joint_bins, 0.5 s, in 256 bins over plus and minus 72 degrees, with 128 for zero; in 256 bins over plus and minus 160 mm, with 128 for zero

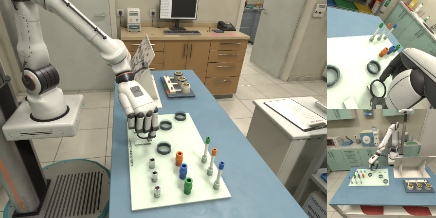R joints 31 -1 125 -47 33 50, 486 -308 58, -1 -1 -100, 51 -86 0, 29, tips 21 32 176, 21 101 178, 9 62 94, -14 59 84, -31 58 76. Torso joints 450. Base. Camera 440 -939 541, 15 84 -52, 99 -16 4

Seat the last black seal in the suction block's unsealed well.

109 130 112 128 148 123 25 128 128 128 128 128 128 128 128 128 128 128 128 128 128 128 128 128 128 128
